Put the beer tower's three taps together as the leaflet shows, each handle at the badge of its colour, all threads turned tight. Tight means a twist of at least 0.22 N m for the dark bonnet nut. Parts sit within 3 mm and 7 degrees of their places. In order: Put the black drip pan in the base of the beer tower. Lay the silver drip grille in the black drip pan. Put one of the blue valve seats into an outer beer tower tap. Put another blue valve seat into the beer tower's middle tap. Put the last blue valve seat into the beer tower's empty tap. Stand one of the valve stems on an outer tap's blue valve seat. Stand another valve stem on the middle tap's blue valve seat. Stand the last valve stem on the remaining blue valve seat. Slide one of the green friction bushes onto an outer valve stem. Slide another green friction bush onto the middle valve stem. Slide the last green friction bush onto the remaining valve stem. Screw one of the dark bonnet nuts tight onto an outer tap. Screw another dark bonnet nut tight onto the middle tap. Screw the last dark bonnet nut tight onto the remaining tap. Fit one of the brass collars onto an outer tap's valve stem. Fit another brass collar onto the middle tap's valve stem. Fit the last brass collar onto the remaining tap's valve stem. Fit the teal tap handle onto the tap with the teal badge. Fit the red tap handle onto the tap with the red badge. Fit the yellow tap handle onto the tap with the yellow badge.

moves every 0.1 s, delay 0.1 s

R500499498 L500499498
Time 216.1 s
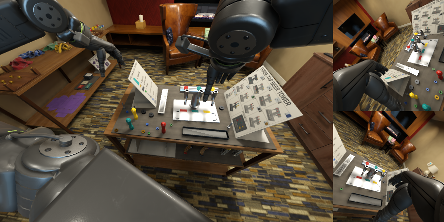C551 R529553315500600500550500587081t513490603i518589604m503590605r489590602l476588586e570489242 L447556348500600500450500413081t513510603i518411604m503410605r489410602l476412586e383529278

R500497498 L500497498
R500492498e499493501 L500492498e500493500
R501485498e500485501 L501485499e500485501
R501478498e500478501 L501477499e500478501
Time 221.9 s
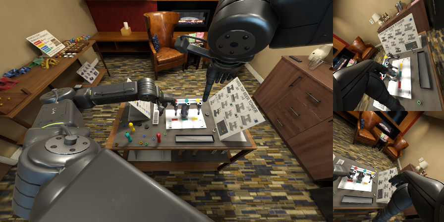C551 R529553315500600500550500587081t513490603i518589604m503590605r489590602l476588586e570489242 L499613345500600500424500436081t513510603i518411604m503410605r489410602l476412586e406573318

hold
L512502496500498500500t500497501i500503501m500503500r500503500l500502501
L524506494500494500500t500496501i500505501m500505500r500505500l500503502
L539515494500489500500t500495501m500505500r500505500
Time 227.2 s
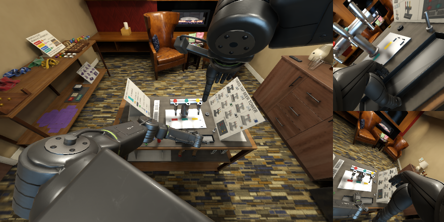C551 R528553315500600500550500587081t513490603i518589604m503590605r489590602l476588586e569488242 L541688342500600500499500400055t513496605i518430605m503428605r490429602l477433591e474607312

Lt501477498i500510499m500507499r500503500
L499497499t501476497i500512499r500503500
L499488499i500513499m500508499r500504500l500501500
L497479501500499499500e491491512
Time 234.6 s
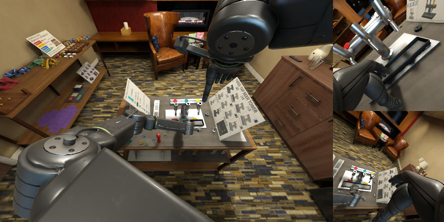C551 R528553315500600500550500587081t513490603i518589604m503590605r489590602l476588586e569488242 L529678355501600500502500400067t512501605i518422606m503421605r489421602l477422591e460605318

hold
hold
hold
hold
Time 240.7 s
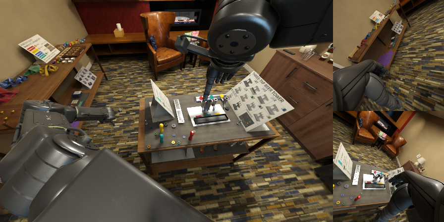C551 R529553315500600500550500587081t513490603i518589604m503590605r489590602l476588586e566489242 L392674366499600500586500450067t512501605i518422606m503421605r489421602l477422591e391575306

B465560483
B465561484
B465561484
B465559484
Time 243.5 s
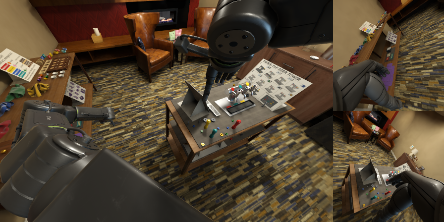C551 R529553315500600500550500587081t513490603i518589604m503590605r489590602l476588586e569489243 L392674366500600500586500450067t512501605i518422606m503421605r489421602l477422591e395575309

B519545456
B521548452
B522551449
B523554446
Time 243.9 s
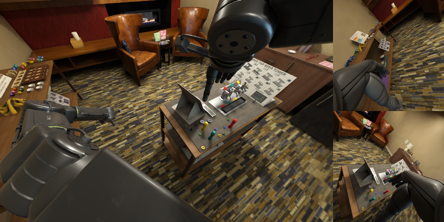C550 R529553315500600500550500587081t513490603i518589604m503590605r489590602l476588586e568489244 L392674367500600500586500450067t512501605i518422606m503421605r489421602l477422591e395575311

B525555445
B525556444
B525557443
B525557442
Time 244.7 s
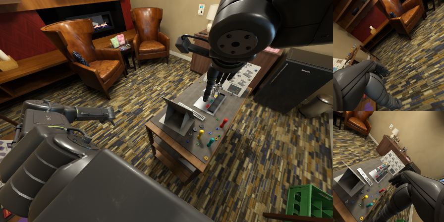C551 R529553315500600500550500587081t513490603i518589604m503590605r489590602l476588586e569489243 L393674366500600500586500450067t512501605i518422606m503421605r489421602l477422591e395575310

B520548453
B519544456
B517540460
B515535465
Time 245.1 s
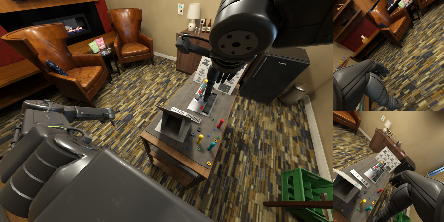C551 R529553315500600500550500587081t513490603i518589604m503590605r489590602l476588586e570489242 L393674366500600500586500450067t512501605i518422606m503421605r489421602l477422591e395575308

B513530470
B510525475
B508519481
B505513487
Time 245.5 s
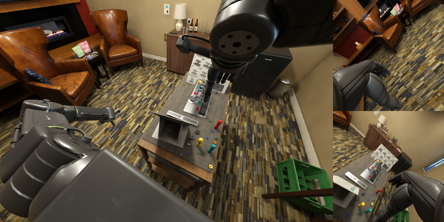C551 R529553314500600499550501587081t513490603i518589604m503590605r489590602l476588586e570488241 L393674365500600500586500450067t512501605i518422606m503421605r489421602l477422591e395574306

B503507493
B500503496
B497503494
B494506488
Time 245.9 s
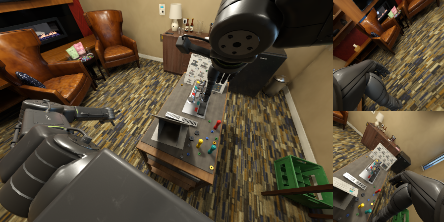C551 R529553314500600500550500587081t513490603i518589604m503590605r489590602l476588586e570488241 L393674366499600500586500450067t512501605i518422606m503421605r489421602l477422591e395574305

B491509480
B488512473
B485516467
B482519460
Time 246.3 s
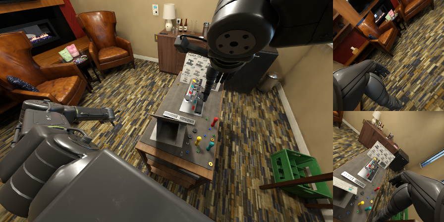C551 R529553315500600500550500587081t513490603i518589604m503590605r489590602l476588586e568488241 L392674366499600500586500450067t512501605i518422606m503421605r489421602l477422591e394575307

B479522453
B477525448
B475528442
B473530437
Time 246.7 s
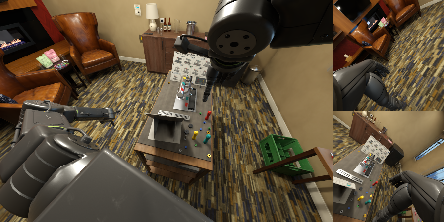C551 R529553315500600500550500587081t513490603i518589604m503590605r489590602l476588586e568489240 L392674366499600500586500450067t512501605i518422606m503421605r489421602l477422591e394575308

B471533433
B469535429
B468537425
B467538422
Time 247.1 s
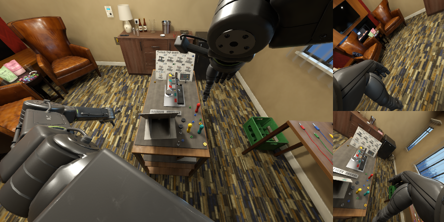C551 R529553315500600500550500587081t513490603i518589604m503590605r489590602l476588586e568489239 L392674366500600500586500450067t512501605i518422606m503421605r489421602l477422591e395575308

B466539420
B465540418
B465541416
B465541416
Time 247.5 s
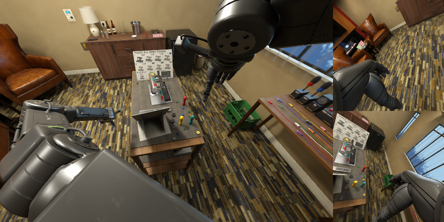C551 R529553315500600500550500587081t513490603i518589604m503590605r489590602l476588586e568489239 L392674366499600500586500450067t512501605i518422606m503421605r489421602l477422591e395575309

B464541416
B464541417
B465540418
B467539420
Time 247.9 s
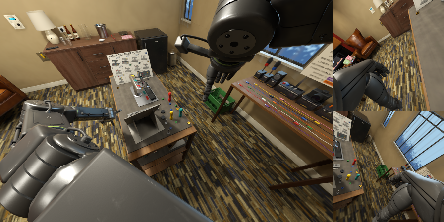C551 R529553315500600500550500587081t513490603i518589604m503590605r489590602l476588586e568489239 L392674366500600500586500450067t512501605i518422606m503421605r489421602l477422591e395575309

B467538423
B468536426
B470534429
B472532433
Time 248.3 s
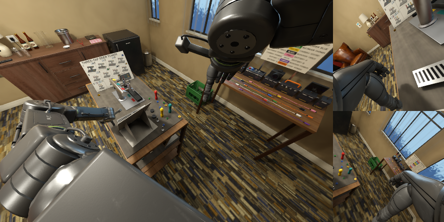C551 R529553315500600500550500587081t513490603i518589604m503590605r489590602l476588586e569489240 L393674366500600500586500450067t512501605i518422606m503421605r489421602l477422591e395575308

B473530438
B475527444
B478524449
B480521455
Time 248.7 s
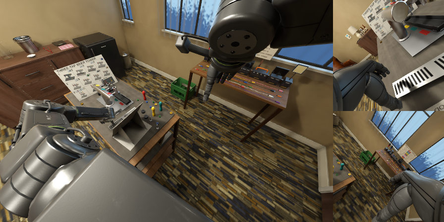C551 R529553315500600500550500587081t513490603i518589604m503590605r489590602l476588586e569489241 L393674366500600500586500450067t512501605i518422606m503421605r489421602l477422591e396575308

B482519461
B485515467
B489512474
B492509482
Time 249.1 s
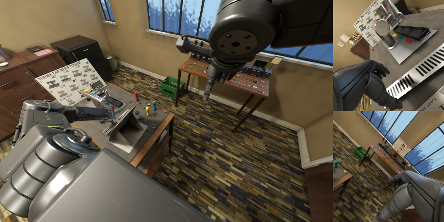C551 R529553315500600500550500587081t513490603i518589604m503590605r489590602l476588586e570489242 L393674366500600500586500450067t512501605i518422606m503421605r489421602l477422591e396575307

B495506489
B498502495
hold
hold
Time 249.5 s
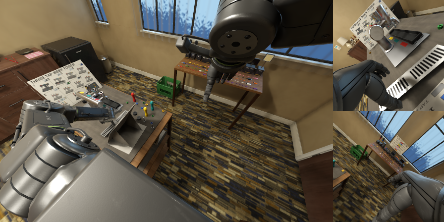C551 R529553315500600500550500587081t513490603i518589604m503590605r489590602l476588586e571489242 L393674366500600500586500450067t512501605i518422606m503421605r489421602l477422591e396575306

hold
hold
hold
hold
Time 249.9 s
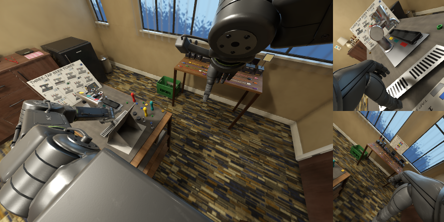C551 R529553315500600500550500587081t513490603i518589604m503590605r489590602l476588586e570489242 L392674366499600500586500450067t512501605i518422606m503421605r489421602l477422591e395575306

hold
hold
hold
Le499504497
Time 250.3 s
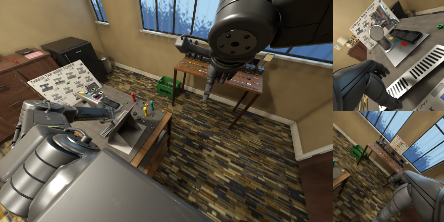C551 R529553315500600500550500587081t513490603i518589604m503590605r489590602l476588586e570489242 L392674366500600500586500450067t512501605i518422606m503421605r489421602l477422591e395575306

Le498508493
Le497511490
Le497512489
Le497513487
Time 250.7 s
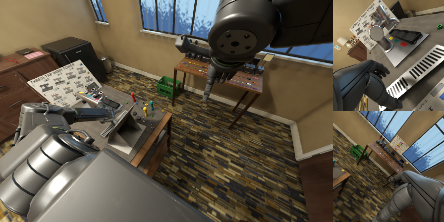C551 R529553315500600500550500587081t513490603i518589604m503590605r489590602l476588586e570489242 L392674366500600500586500450067t512501605i518422606m503421605r489421602l477422591e394578303

Le498516486
Le499519485
Le500521483
Le501521483
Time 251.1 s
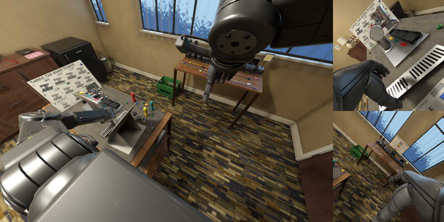C551 R529553315500600500550500587081t513490603i518589604m503590605r489590602l476588586e570489242 L393674366500600500586500450067t512501605i518422606m503421605r489421602l477422591e393584297

hold
L500499498
hold
hold
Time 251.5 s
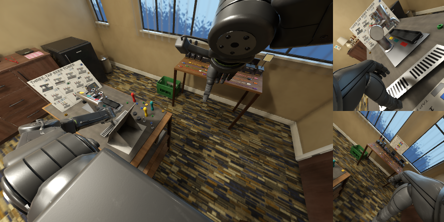C551 R529553315500600500550500587081t513490603i518589604m503590605r489590602l476588586e570489242 L392674366500600500586500450067t512501605i518422606m503421605r489421602l477422591e393587295

L496500505
L493502509500499500500
L494509508
L498515504
